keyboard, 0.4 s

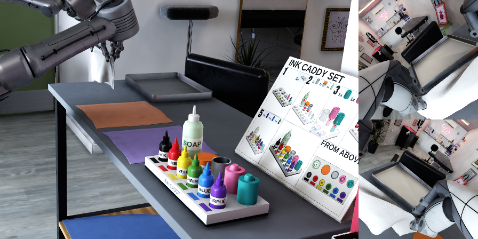R -217 374 1836, 7 100 4, 87 -8 48, 0, tips 16 38 135, 26 54 136, 9 52 135, -11 47 60. L -299 375 2003, 7 100 3, -92 8 -39, 0, tips 17 -39 136, 27 -53 135, 8 -53 137, -11 -47 60. Base. Camera 525, 2 31 95, 100 -6 0

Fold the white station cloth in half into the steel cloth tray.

-
